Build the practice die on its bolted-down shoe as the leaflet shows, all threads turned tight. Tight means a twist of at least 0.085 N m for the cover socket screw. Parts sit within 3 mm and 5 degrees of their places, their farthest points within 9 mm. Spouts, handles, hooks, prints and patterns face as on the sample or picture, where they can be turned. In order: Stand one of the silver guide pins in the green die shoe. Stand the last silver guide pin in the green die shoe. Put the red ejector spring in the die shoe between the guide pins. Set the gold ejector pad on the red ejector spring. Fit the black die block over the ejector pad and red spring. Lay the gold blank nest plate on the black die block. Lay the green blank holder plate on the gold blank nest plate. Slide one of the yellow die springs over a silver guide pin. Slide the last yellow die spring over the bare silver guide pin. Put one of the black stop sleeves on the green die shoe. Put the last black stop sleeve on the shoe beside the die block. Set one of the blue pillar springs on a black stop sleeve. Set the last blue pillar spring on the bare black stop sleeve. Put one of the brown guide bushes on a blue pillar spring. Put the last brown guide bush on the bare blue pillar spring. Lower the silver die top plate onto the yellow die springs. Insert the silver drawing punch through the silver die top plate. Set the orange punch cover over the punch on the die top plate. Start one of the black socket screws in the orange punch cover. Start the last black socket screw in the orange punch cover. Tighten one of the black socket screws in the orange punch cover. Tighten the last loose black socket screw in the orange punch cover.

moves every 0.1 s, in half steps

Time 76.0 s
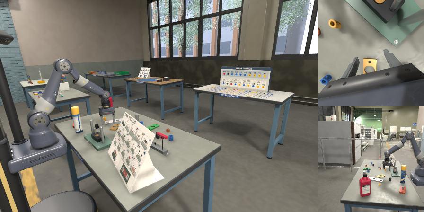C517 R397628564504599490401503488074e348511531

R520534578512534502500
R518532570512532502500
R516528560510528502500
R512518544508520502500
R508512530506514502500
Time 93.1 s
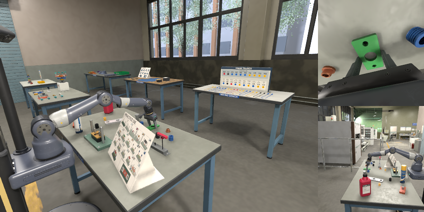C517 R484643579517597518425500567058e408562520

R492420496502498500500
R480416488500492500500
R454434474500480500500
R426462460500468500500
R414478452500464500500
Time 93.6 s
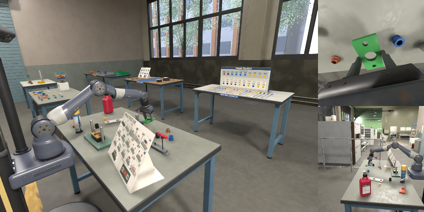C517 R475627574514597521417500555058e401541515

R412480452500464500500
R410482452500462500500
R410482450500460500500
R410484450498462502500
R412484452498464502500
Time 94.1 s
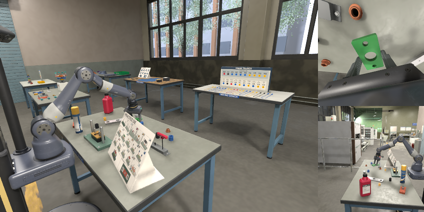C517 R450623561506597524403501522058e388521505

R410484452500462500500
R410482452500462500500
R412482452500462500500
R412482450500460500500
R412484450498462500500
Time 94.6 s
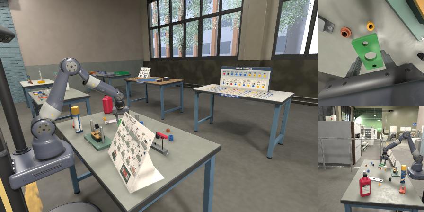C517 R426619548498597525401501486058e374508495

R412484452498462502500
R410484452500462502500
R412482450500462500500
R412482450500462500500
R414484452500464502500
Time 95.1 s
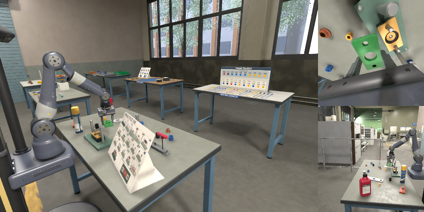C517 R402615535489597522412501452058e358500485

R422488454500466502500
R432492460498470500500
R456506474498480500500
R476518486500490500500
R490518494
